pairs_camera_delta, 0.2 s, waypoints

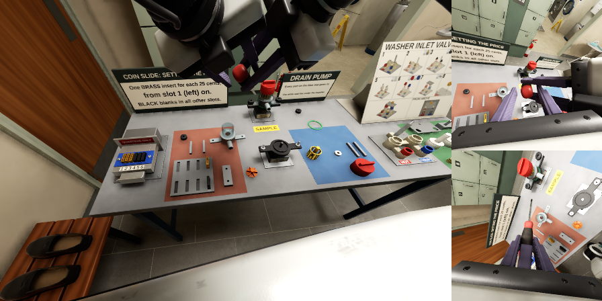R 43 -166 344, -43 17 89, 33 94 -2, 33. L 30 -163 318, 37 -11 92, 87 -31 -38, 54. Base. Head -13 52. Camera 451, 0 -62 -78

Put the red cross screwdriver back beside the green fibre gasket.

R: position x=+12 y=+0 z=+4 rotation rx=+0.0 ry=+0.4 rz=-2.3 grip=-10 | L: position x=-16 y=+4 z=-40 rotation rx=-0.1 ry=+0.0 rz=+0.0 | base forward=+0 left=+0 turn_left=+0.0
